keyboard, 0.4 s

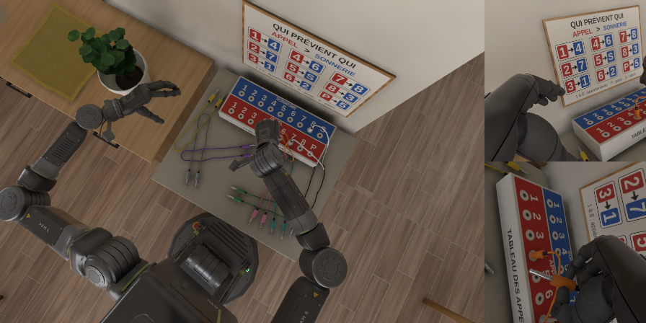R 95 894 225, 36 93 9, -25 0 97, 1, tips 19 35 105, 18 58 108, 7 45 62, -10 44 55, -22 42 50. L -231 823 303, 71 71 1, -54 55 -63, 96, tips 15 12 123, 21 -106 124, 4 -106 125, -13 -107 122, -28 -104 102. Base. Camera 1050, 0 99 15, 100 0 0

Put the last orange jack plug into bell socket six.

R> d38 r21 w38 i5 q9 l13 x1 thumb 1 8 -7 index 2 -8 -8
